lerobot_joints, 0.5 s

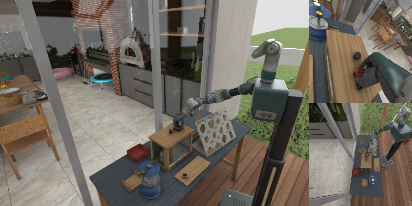R joints 58 16 -71 90 35 -71 44, 578 100 1026, -1 0 -100, 91 42 -1, 11, tips 14 28 124, 16 61 126, 7 45 70, -10 42 62, -21 41 56. Torso joints 858. Base. Camera 178 1203 1803, 43 -79 -43, -89 -46 -5
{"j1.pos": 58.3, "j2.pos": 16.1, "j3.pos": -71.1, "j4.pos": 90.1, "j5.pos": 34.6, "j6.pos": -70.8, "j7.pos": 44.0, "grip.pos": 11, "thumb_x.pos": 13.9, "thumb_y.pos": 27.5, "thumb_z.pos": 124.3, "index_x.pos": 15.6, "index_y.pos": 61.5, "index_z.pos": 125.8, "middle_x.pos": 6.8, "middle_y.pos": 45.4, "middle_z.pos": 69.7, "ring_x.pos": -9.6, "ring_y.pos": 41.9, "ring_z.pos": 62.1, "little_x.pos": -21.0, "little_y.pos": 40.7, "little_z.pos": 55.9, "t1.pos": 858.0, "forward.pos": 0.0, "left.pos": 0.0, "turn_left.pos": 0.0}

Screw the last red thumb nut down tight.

{"j1.pos": 58.3, "j2.pos": 16.0, "j3.pos": -71.1, "j4.pos": 90.0, "j5.pos": 34.6, "j6.pos": -70.8, "j7.pos": 44.0, "grip.pos": 16, "thumb_x.pos": 4.2, "thumb_y.pos": 25.4, "thumb_z.pos": 124.4, "index_x.pos": 25.5, "index_y.pos": 63.9, "index_z.pos": 125.8, "middle_x.pos": 6.8, "middle_y.pos": 45.3, "middle_z.pos": 69.7, "ring_x.pos": -9.6, "ring_y.pos": 41.9, "ring_z.pos": 62.1, "little_x.pos": -20.7, "little_y.pos": 40.8, "little_z.pos": 56.0, "t1.pos": 858.0, "forward.pos": 0.1, "left.pos": 0.1, "turn_left.pos": 0.0}
